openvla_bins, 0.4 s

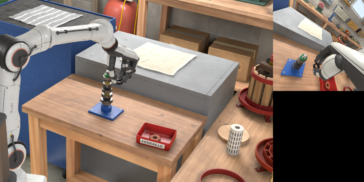R -72 -53 1940, -6 87 49, 71 -31 64, 24, tips 21 42 176, 34 86 178, 9 88 177, -14 60 80, -31 59 72. Camera 1088, 7 -88 -48

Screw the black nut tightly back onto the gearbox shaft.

104 82 132 128 122 123 17 128 128 128 128 128 128 128 128 128 128 128 128 128 128 128
